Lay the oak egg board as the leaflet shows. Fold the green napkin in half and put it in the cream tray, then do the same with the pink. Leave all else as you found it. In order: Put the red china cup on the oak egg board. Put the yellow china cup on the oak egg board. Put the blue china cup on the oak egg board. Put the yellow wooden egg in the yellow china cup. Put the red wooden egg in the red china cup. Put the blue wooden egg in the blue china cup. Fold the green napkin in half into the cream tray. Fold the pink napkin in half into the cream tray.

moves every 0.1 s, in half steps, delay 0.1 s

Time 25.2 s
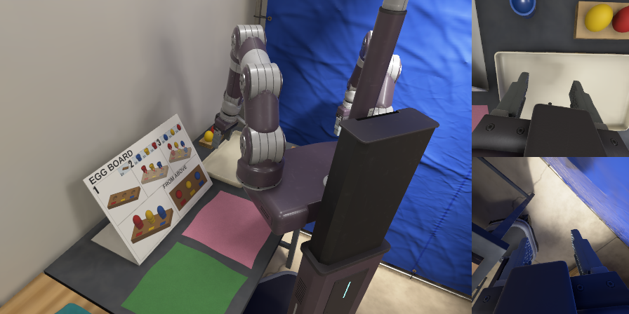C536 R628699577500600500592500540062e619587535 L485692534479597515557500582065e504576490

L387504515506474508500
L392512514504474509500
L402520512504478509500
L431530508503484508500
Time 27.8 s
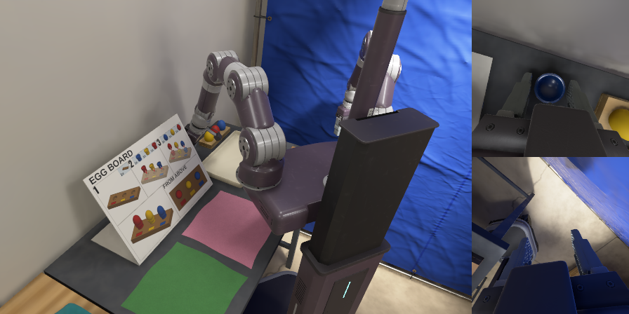C536 R627699577500600500592500540062e619587535 L456709538468594512536500593045e491597496

L499498498
hold
L499494498
L501476497
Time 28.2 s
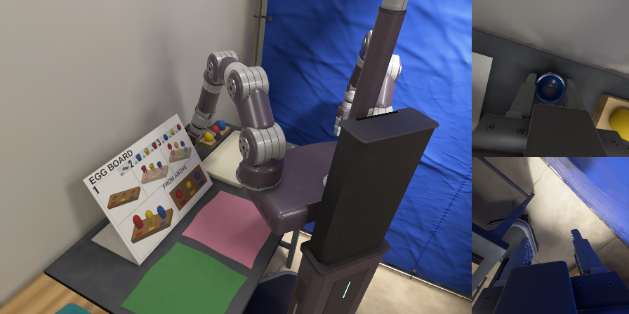C536 R627699577500600500592500540062e619587535 L456709538468594512536500593043e491597496

L502454496500500500490
L515440497
L532434498499502498500
L559446499499506498500
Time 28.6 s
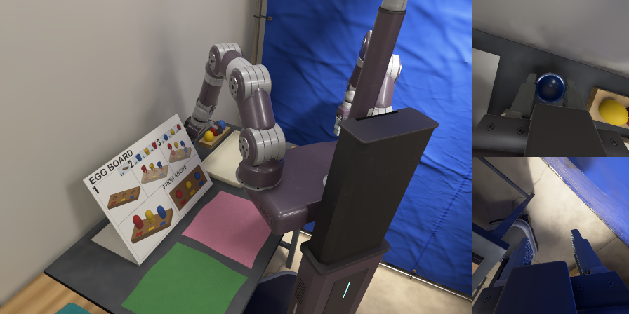C536 R627699577500600500592500540062e619587535 L458700538467594513536500593043e493590494

L585464501500508500500
Re497502499 L601478500500508500500e558472500
L605486500499510498500
L606490502499510498500
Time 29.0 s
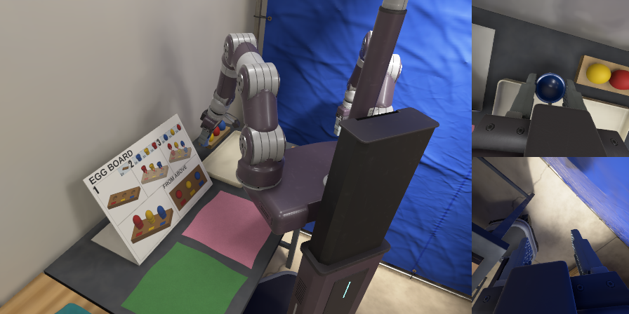C536 R628699577500600500592500540062e619587535 L479692540468594515542500591043e506580492

L608492500499510498500
L611492501501510497500
L608492500501510497500
L608494500501510497500
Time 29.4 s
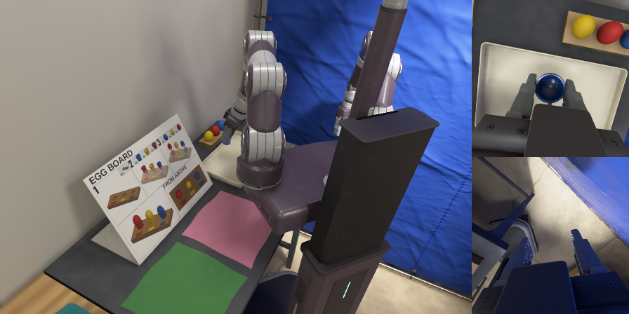C536 R628699577500600500592500540062e619587535 L499691541469594517548500588043e516579491

L610494499499510498500
L611494501499510498500
L609494502499510498500
L608494500501510497500
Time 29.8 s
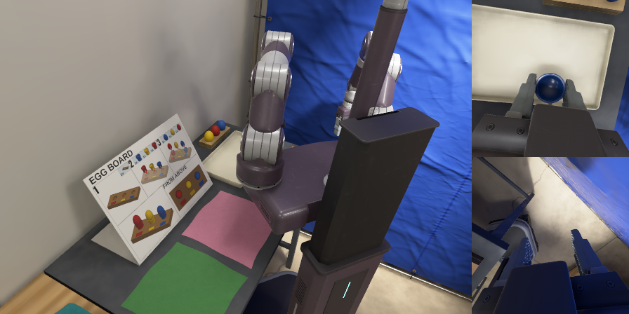C536 R628699577500600500592500540062e619587535 L522689542470594518554500584043e529579490

L608496500501510497500
L608496500499510498500
L609498502499510498500
L611502501501510497500
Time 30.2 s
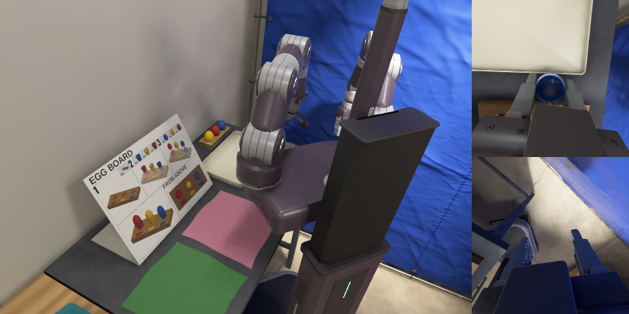C536 R628699577500600500592500540062e619587535 L544689543472594520559501580043e541580490

L605506500502508499500
L598518500502508499500
L581532499499508498500
L552542499
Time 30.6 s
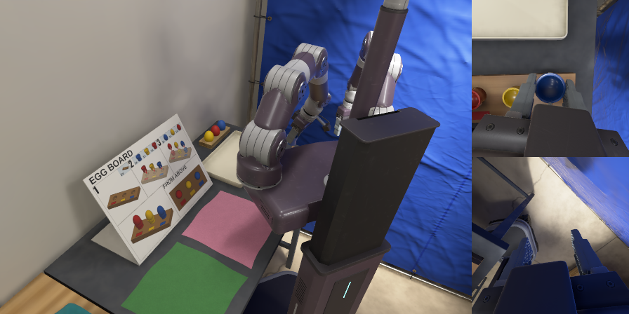C536 R628699577500600500592500540062e619587535 L565692544473594522564501577043e553586490

L523542499
L508526497502502499500
hold
hold
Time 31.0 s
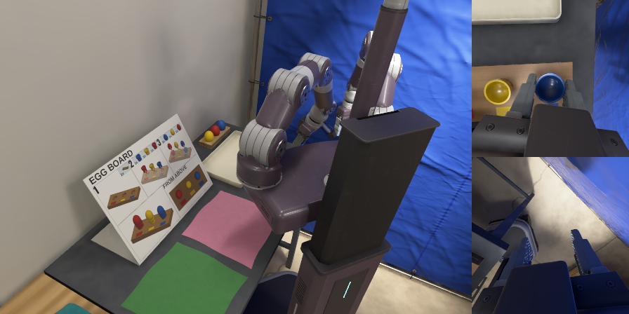C536 R627699577500600500592500540062e619587535 L570699544474594522566501576043e558594491

hold
hold
L501502497
L504506495
L504508492
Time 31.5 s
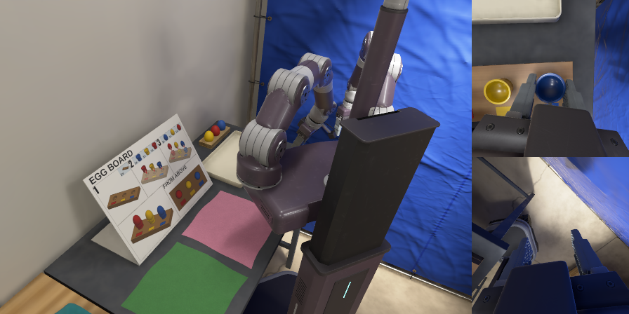C536 R628699577500600500592500539062e619587535 L571699544474594522566500576043e558594491

L504508492
L504506492
L504506492
L503508493
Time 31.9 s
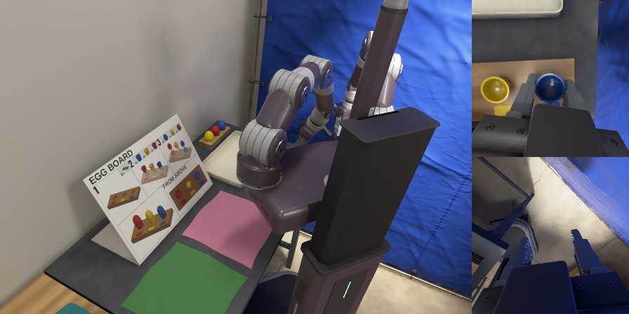C536 R628699577500600500592500540062e619587535 L572701543474594522566500576043e559596491

L501510494
L501510497
L499510498
L499508498
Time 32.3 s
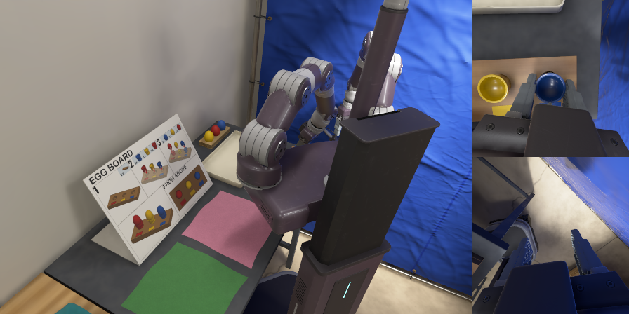C536 R628699577500600500592500540062e619587535 L572703543474594522565500576043e560597491

L498510497
L499510498
L499510498
L499508498
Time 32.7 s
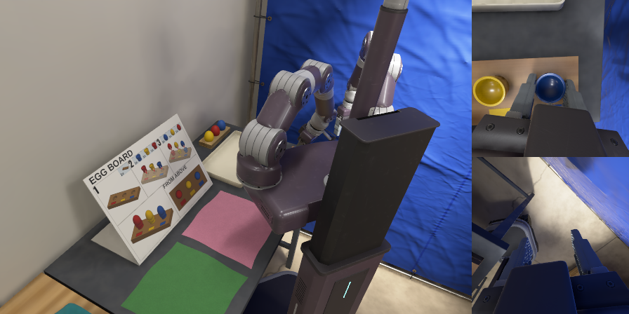C536 R628699577500600500592500540062e619587535 L572706543474594522566501576043e560599492

hold
hold
L499498498
hold
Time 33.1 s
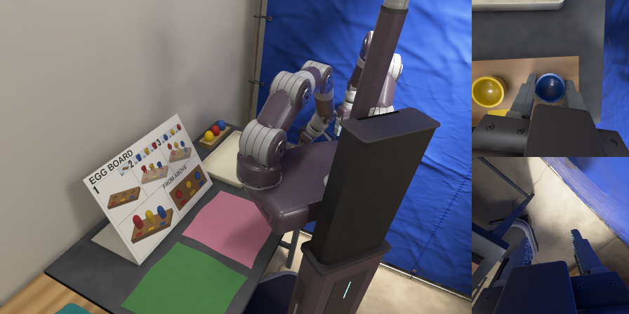C536 R628699577500600500592500540062e619587535 L572706543473594522566501575043e560600492

hold
hold
L499498498500500500519
hold
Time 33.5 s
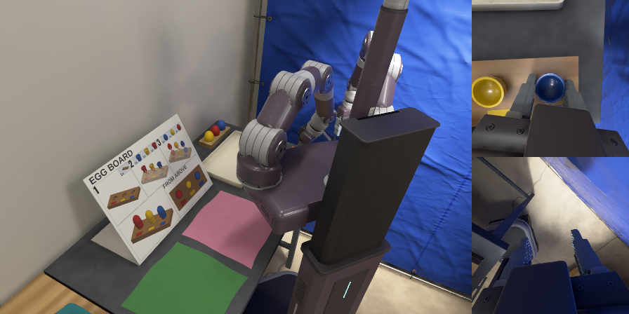C536 R628699577500600500592500540062e619587535 L572706543474594522566500575043e560600492

hold
hold
hold
L499486496
L498464497502500499500
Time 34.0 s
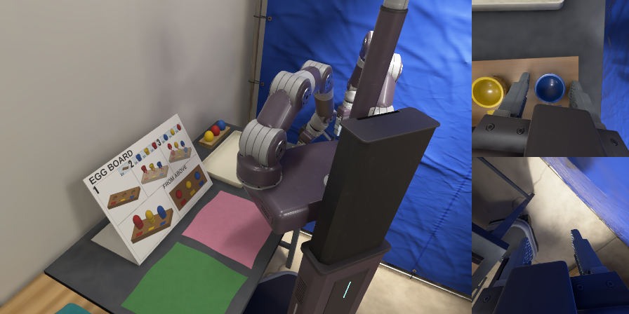C536 R628699577500600500592500540062e619587535 L572706543474594522565501576062e560600492

L489444498502504499500
L473434503500506500500
L447440511500512500500
L419456520500520500500
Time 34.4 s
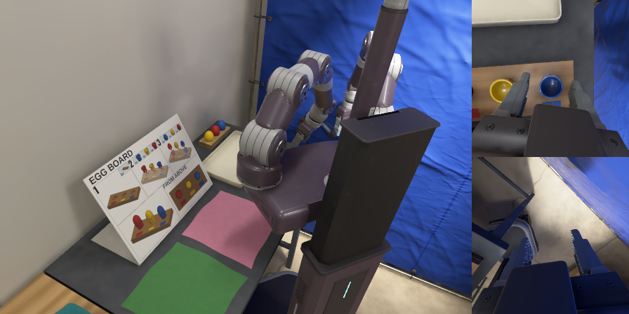C536 R628699577500600500592500540062e619587535 L569695544475594524568499573062e557591490

L401474525498524501500
L393482527499526503500
L392486528501528502500
L392488526501528502503
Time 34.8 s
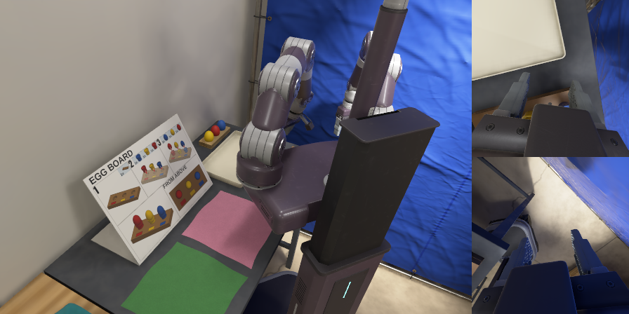C536 R627699577500600500592500540062e619587535 L548690549480594528581500559062e544583490

L392490526501528502500
L392490526501528502500
L392490526499528503500
L393490527501528502500
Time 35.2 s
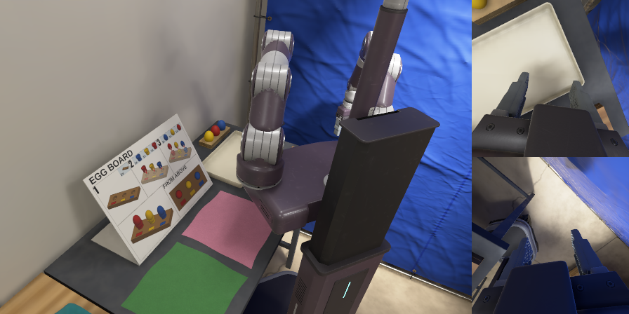C536 R628699577500600500592500540062e619587535 L523688555487594531592500538065e526578494

L393492527501528502500
L392492526501526502500
L392494526500528500500
L392496526500528500500
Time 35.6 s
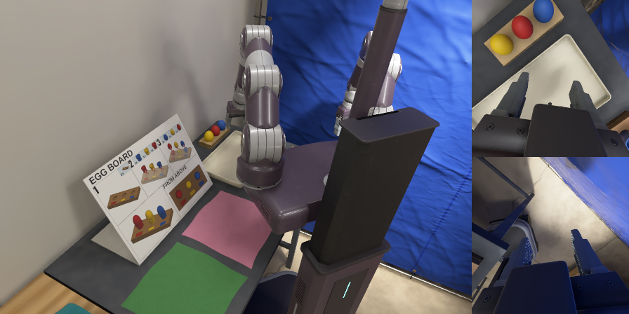C536 R628699577500600500592500540062e619587535 L503687560493594533598500522065e514577497

L397500525501528502500
L405510522501528502500
L424522516501522502500
L453534509501512502500
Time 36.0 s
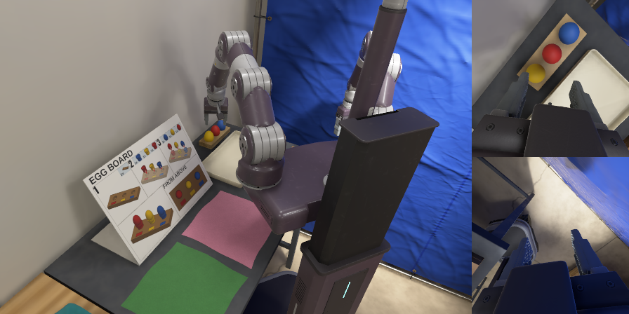C536 R628699577500600500592500540062e619587535 L482688565500594534600499502065e499582499

L479530504501506502500
L494514499
hold
hold
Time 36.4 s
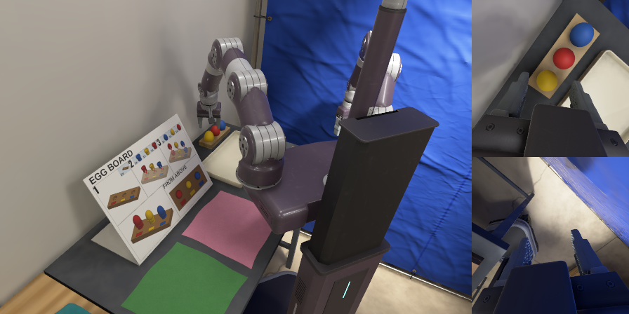C536 R627699577500600500592500540062e619587535 L478693566501594534600500498065e494588501

hold
hold
L497516499
L497534499
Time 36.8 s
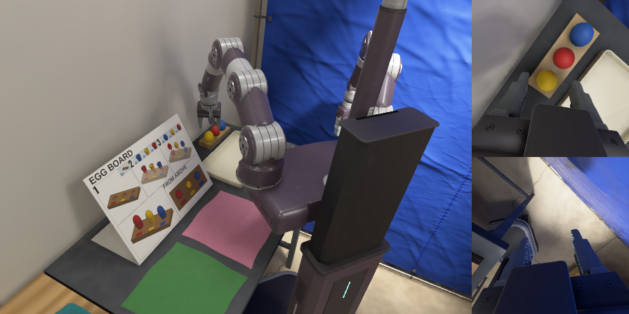C536 R627699577500600500592500540062e619587535 L478693566501594534600500498065e494588501

L497548499
L499550498500500500491
L499546498
L499538498
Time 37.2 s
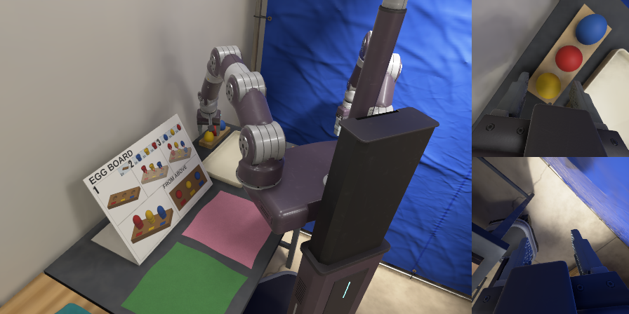C536 R627699577500600500592500540062e619587535 L477704566501594534600500498065e493595503

L498522497
hold
hold
hold
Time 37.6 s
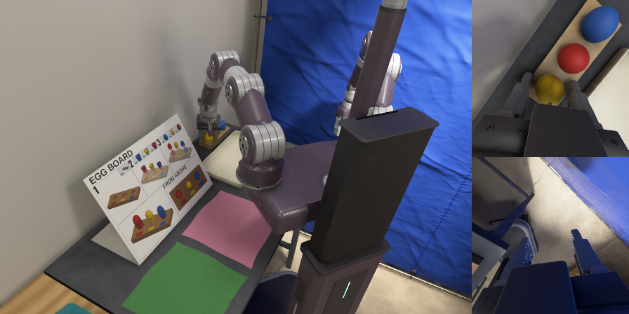C536 R627699577500600500592500540062e619587535 L477708566501594534600500498056e493599504

hold
hold
L501498497500500500479
hold
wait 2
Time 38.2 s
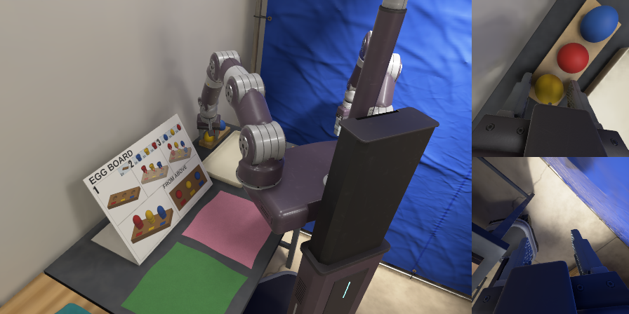C536 R628699577500600500592500540062e619587535 L477708566501594534600500498054e493599504

L499498498
hold
L499486498
L501462497502500499493
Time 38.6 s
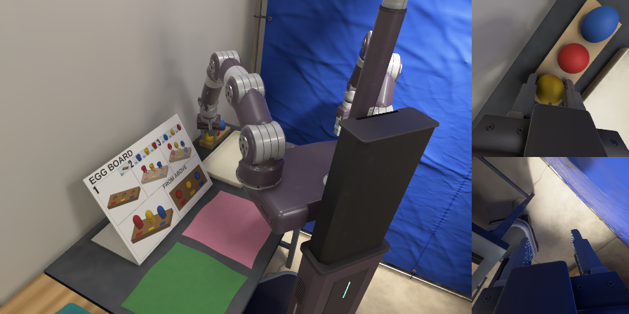C536 R627699577500600500592500540062e619587535 L477707566501594534600500498041e493599504

L507440493502496499504
L522430486500492500500
L544434476500488500500
L569450464498480501500
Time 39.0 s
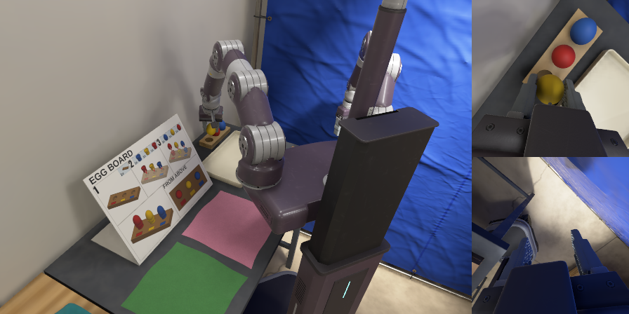C536 R627699577500600500592500539062e619587535 L480695565499594535600500502041e495590501

L584464456497474499500
L584476456499474498500
L584482456499474498500
L587484454499474498500
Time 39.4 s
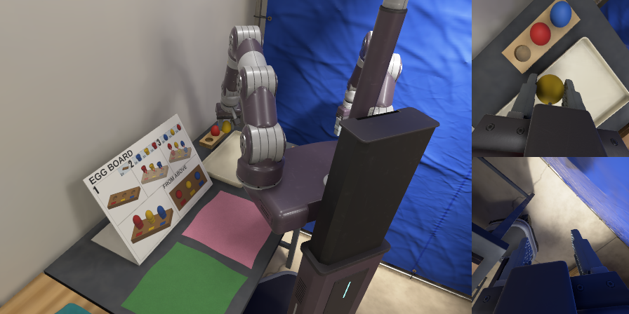C536 R628699577500600500592500539062e619587535 L497688557493594534598500520041e507578498

L592484451500474500500
L597484448500472500500
L600486444500472500500
L600490444499472498500
